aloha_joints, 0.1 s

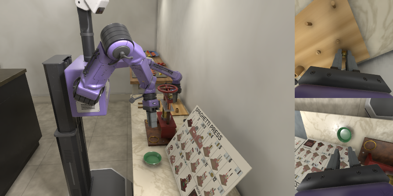R joints 154 29 30 138 -49 -76 78, 354 -227 180, 8 -35 -93, -26 89 -36, 28. L joints 89 36 62 53 -49 -80 -6, 629 354 25, 0 0 -100, 66 75 0, 17. Torso joints 715. Base. Camera 229 -991 673, 12 90 -41, 99 -12 1
[1.562, 0.635, 1.077, 0.923, -0.863, -1.388, -0.101, 0.18, 2.681, 0.509, 0.532, 2.404, -0.850, -1.325, 1.366, 0.30, 0.715, 0.000, 0.000, 0.000]

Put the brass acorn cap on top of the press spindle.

[1.558, 0.632, 1.078, 0.917, -0.861, -1.388, -0.104, 0.00, 2.516, 0.409, 0.441, 2.406, -1.075, -1.165, 1.592, 0.29, 0.715, 0.000, 0.000, 0.000]
